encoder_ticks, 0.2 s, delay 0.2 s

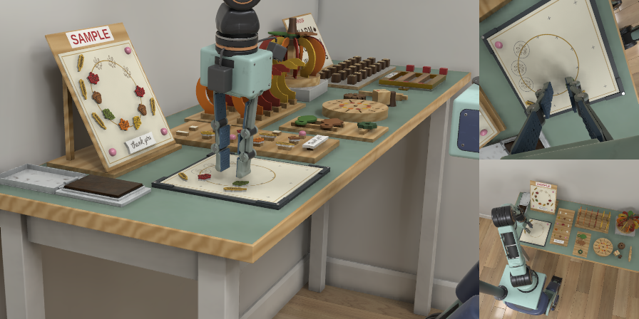R joints -23 33 1 118 -17 29 -43, 438 141 44, 7 -11 -99, -98 15 -9, 28. Torso joints 335. Base. Camera -104 1221 401, 42 -86 -28, -90 -45 2
1781,2427,2054,3390,1859,2374,1563,28,335,0,0,2048

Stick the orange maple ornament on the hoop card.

1788,2419,2055,3391,1866,2381,1564,28,335,0,0,2048
